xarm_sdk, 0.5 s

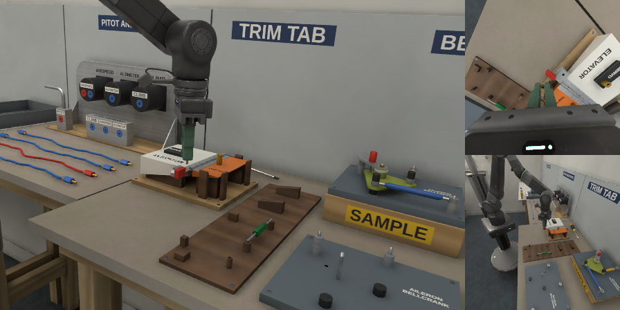R 490 246 122, 0 0 -100, -25 97 0, 8. Base. Camera 570 -485 345, 2 96 -29, 100 0 8
arm.set_servo_cartesian([489.7, 246.5, 122.4, -179.9, -0.2, -165.3])
arm.set_gripper_position(58)
base.move(0.0, 0.0, 0.0)

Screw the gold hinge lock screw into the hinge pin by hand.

arm.set_servo_cartesian([468.1, 294.8, 107.3, -180.0, 0.0, -150.5])
arm.set_gripper_position(0)
base.move(-0.1, -0.1, 0.0)
